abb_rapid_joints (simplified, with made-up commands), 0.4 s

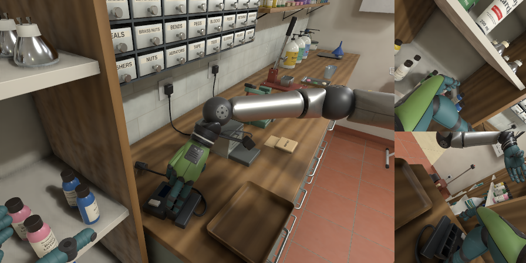R joints 80 -2 -86 70 102 -57 -64, 492 226 77, 24 16 -96, -55 84 0, 96, tips 15 -10 124, 24 103 125, 6 103 126, -10 40 66, -21 39 60. L joints -5 27 69 125 86 -78 58, 364 491 281, 69 -71 -11, -72 -70 2, 96, tips 15 12 123, 21 -106 124, 4 -106 125, -13 -107 122, -28 -104 102. Camera 133 433 518, 70 -48 -53, -55 -84 3
T_ROB_R: MoveAbsJ [79.9,-2.2,-86.3,70.2,101.9,-56.6,-63.8], v10, fine, tool0;
T_ROB_R: g_MoveTo 96.0;
T_ROB_R: Set_thumb [14.9,-9.5,123.8];
T_ROB_R: Set_index [23.9,102.8,125.3];
T_ROB_R: Set_middle [6.2,102.7,125.6];
T_ROB_R: Set_ring [-10.0,40.1,65.7];
T_ROB_R: Set_little [-21.2,38.7,59.7];
T_ROB_L: MoveAbsJ [-5.2,27.0,69.5,124.7,85.6,-77.9,58.0], v10, fine, tool0;
T_ROB_L: g_MoveTo 96.0;
T_ROB_L: Set_thumb [15.0,11.9,123.1];
T_ROB_L: Set_index [21.1,-105.6,124.2];
T_ROB_L: Set_middle [4.0,-106.2,125.3];
T_ROB_L: Set_ring [-12.6,-106.9,121.5];
T_ROB_L: Set_little [-28.2,-104.4,102.2];

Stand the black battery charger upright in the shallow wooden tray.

T_ROB_R: MoveAbsJ [79.4,-2.3,-86.5,70.0,101.5,-56.3,-64.0], v20, fine, tool0;
T_ROB_R: Set_thumb [15.1,-9.0,124.2];
T_ROB_R: Set_index [23.9,103.1,125.5];
T_ROB_R: Set_middle [6.1,102.9,125.6];
T_ROB_R: Set_ring [-10.1,40.2,65.8];
T_ROB_R: Set_little [-20.6,38.6,59.5];
